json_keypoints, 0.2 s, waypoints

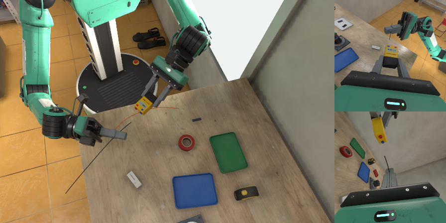R 679 -272 217, 72 68 8, 5 -17 99, 0. L 629 -138 236, 15 -77 -63, -98 -19 0, 39. Camera 942 -352 854, -35 33 -88, 58 81 7
{"right": {"points": [592.3, -354.1, 207.8, 678.8, -270.3, 207.6, 679.7, -273.6, 227.3]}, "left": {"points": [612.0, -46.4, 311.0, 600.4, -143.8, 235.9, 658.5, -132.8, 236.0]}}

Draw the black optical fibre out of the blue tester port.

{"right": {"points": [589.5, -346.8, 205.9, 675.4, -263.0, 195.4, 678.4, -266.1, 214.9]}, "left": {"points": [619.4, -36.1, 303.1, 618.3, -133.3, 228.5, 666.3, -121.6, 228.9]}}
